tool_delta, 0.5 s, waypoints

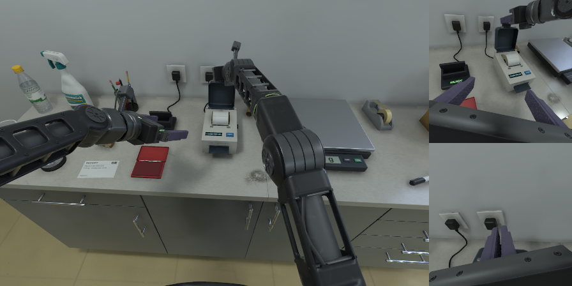R 29 453 814, -18 50 85, 98 0 21, 6. L -139 452 495, 43 61 66, 84 0 -55, 109. Camera 646, 0 73 69, 100 0 0

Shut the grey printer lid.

R487488457500500500502 L500500500
